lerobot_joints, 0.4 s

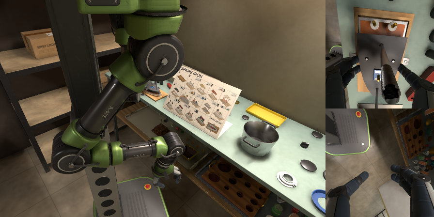R joints -3 -48 130 0 -104 1, 161 -216 2, 31 1 -95, 95 4 31, 49, tips 0 -34 146, 12 32 147, -12 32 147. L joints 66 -7 112 26 -74 139, 281 557 50, 0 0 -100, 90 43 0, 78, tips 0 47 145, 12 -50 146, -12 -47 146. Torso joints 677. Base. Camera -56 -688 775, 27 76 -59, 95 -30 4
{"right_j1.pos": -3.0, "right_j2.pos": -48.2, "right_j3.pos": 130.3, "right_j4.pos": 0.2, "right_j5.pos": -104.2, "right_j6.pos": 0.8, "right_grip.pos": 39, "right_thumb_x.pos": 0.0, "right_thumb_y.pos": -33.9, "right_thumb_z.pos": 145.8, "right_index_x.pos": 11.5, "right_index_y.pos": 32.4, "right_index_z.pos": 146.7, "right_middle_x.pos": -11.5, "right_middle_y.pos": 32.4, "right_middle_z.pos": 146.7, "left_j1.pos": 66.1, "left_j2.pos": -6.7, "left_j3.pos": 111.7, "left_j4.pos": 25.9, "left_j5.pos": -74.1, "left_j6.pos": 139.4, "left_grip.pos": 62, "left_thumb_x.pos": 0.0, "left_thumb_y.pos": 47.0, "left_thumb_z.pos": 145.1, "left_index_x.pos": 11.5, "left_index_y.pos": -49.6, "left_index_z.pos": 146.1, "left_middle_x.pos": -11.5, "left_middle_y.pos": -46.9, "left_middle_z.pos": 146.5, "t1.pos": 676.9, "forward.pos": 0.0, "left.pos": 0.0, "turn_left.pos": 0.0}

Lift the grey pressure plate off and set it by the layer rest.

{"right_j1.pos": -2.9, "right_j2.pos": -48.2, "right_j3.pos": 130.2, "right_j4.pos": 0.2, "right_j5.pos": -104.1, "right_j6.pos": 0.7, "right_grip.pos": 39, "right_thumb_x.pos": 0.0, "right_thumb_y.pos": -34.2, "right_thumb_z.pos": 145.9, "right_index_x.pos": 11.5, "right_index_y.pos": 32.8, "right_index_z.pos": 146.7, "right_middle_x.pos": -11.5, "right_middle_y.pos": 32.8, "right_middle_z.pos": 146.7, "left_j1.pos": 66.1, "left_j2.pos": -5.0, "left_j3.pos": 118.3, "left_j4.pos": 25.2, "left_j5.pos": -81.4, "left_j6.pos": 143.0, "left_grip.pos": 50, "left_thumb_x.pos": 0.0, "left_thumb_y.pos": 15.5, "left_thumb_z.pos": 139.3, "left_index_x.pos": 11.5, "left_index_y.pos": -21.7, "left_index_z.pos": 143.1, "left_middle_x.pos": -11.5, "left_middle_y.pos": -19.9, "left_middle_z.pos": 143.4, "t1.pos": 677.2, "forward.pos": -0.1, "left.pos": 0.1, "turn_left.pos": 0.0}
